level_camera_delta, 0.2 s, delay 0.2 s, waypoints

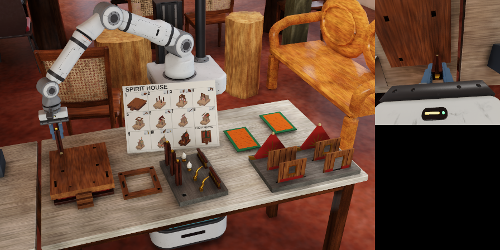R -562 956 1494, 0 100 0, -96 -1 -28, 21. Base. Camera 1105, -1 52 85, 100 2 0

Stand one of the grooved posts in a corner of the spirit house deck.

R500510500500500500479 B500500499
